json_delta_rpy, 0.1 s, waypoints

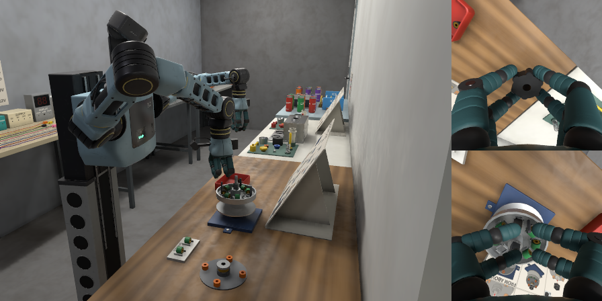R 402 -108 133, 1 1 -100, -38 93 1, 11, tips 19 -14 109, 19 14 109, -19 14 109, -19 -14 109. L 397 367 183, 0 0 -100, -49 87 0, 19, tips 18 15 129, 19 -20 131, -19 -15 129, -19 20 131. Base. Camera 570 -1043 517, -15 94 -30, 99 16 0

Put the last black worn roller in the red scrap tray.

{"right": {"position": {"x": -1.7, "y": -15.9, "z": -19.4}, "rotation": {"roll": -0.3, "pitch": 0.5, "yaw": -9.0}, "grip": 0.09, "thumb": {"thumb_x": 0.0, "thumb_y": 0.6, "thumb_z": -0.3}, "index": {"index_x": 0.0, "index_y": -0.3, "index_z": -0.1}, "middle": {"middle_x": 0.0, "middle_y": -0.7, "middle_z": 0.5}, "ring": {"ring_x": 0.0, "ring_y": -0.5, "ring_z": 0.0}}, "left": {"position": {"x": 0.4, "y": 0.1, "z": 0.0}, "rotation": {"roll": 0.1, "pitch": 0.0, "yaw": 0.0}, "grip": 0.02, "thumb": {"thumb_x": -0.5, "thumb_y": -1.0, "thumb_z": -0.8}, "index": {"index_x": 1.0, "index_y": 7.1, "index_z": -2.1}, "middle": {"middle_x": 1.0, "middle_y": 1.9, "middle_z": -0.7}, "ring": {"ring_x": 0.0, "ring_y": -8.7, "ring_z": -2.8}}, "base": {"forward": -0.1, "left": 0.1, "turn_left": 0.0}}
